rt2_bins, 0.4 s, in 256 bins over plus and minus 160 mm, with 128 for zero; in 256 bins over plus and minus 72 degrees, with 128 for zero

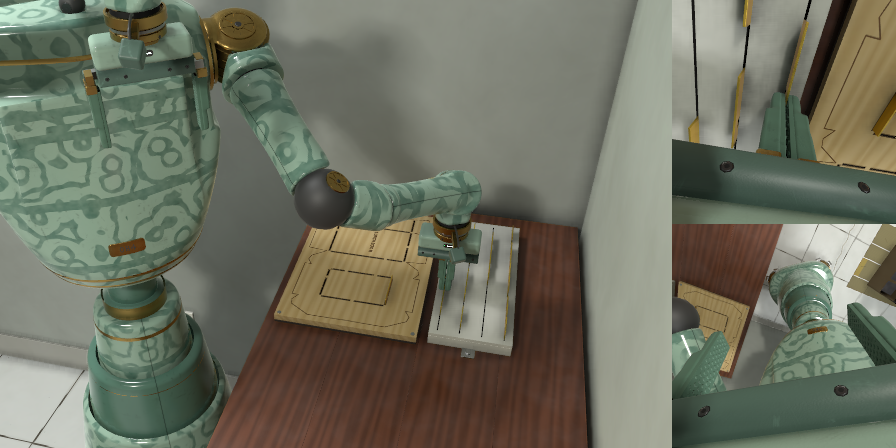R 344 56 514, 0 0 -100, 0 -100 0, 110. L 260 558 28, 1 0 -100, -58 -82 0, 1. Base. Camera 1180 -36 961, -75 30 -59, 37 93 0

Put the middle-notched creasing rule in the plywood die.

0 128 128 128 128 128 128 0 128 125 150 128 128 131 255 128 128 128
